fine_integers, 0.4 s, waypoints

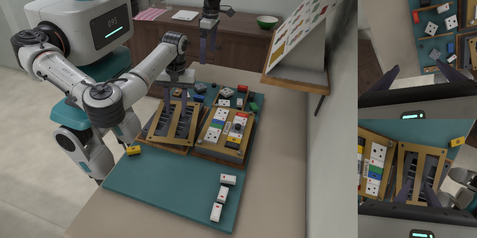R 389 -34 95, 0 1 -100, -97 -23 0, 45. L 387 325 159, 0 1 -100, 0 -100 -1, 128. Base. Camera 683 -689 658, -30 71 -64, 92 39 0
38881,-3377,9540,-24637,19403,66,4481,38676,32486,15910,-31341,-12,38,12800,0,0,0

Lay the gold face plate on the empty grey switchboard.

39352,-4118,9109,-24674,19385,69,4481,38695,32526,15909,-31341,-12,42,12800,-3,6,4
